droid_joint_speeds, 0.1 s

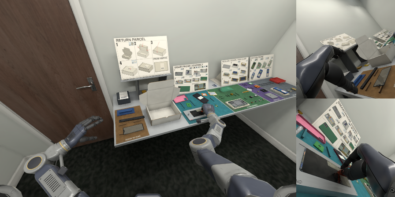R joints 13 49 62 34 56 -36 -122, 717 -475 38, 66 -22 -72, 75 6 66, 0, tips 11 36 124, 18 42 122, 6 45 63, -10 43 56, -22 41 51. L joints -2 6 59 100 88 -96 -76, 429 281 175, 64 -51 -57, -45 35 -82, 96, tips 15 12 123, 21 -106 124, 4 -106 125, -13 -107 122, -28 -104 102. Torso joints 644. Base. Head 0 40. Camera 119 0 663, 76 0 -65, 0 -100 0

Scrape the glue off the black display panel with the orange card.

[-0.12, -0.16, 0.14, 0.40, -0.17, -0.24, 0.23, 0.99, 0.000, 0.000, 0.000, 0.000, 0.000, 0.000, 0.000, 0.000, 0.000, 0.000, 0.000, 0.000, 0.000, 0.000, 0.000, -0.01, -0.01, 0.00, -0.01, 0.01, 0.01, -0.01, 0.00, 0.000, 0.000, 0.000, 0.000, 0.000, 0.000, 0.000, 0.000, 0.000, 0.000, 0.000, 0.000, 0.000, 0.000, 0.000, 0.004, 0.000, 0.000, 0.00, 0.00, 0.00]
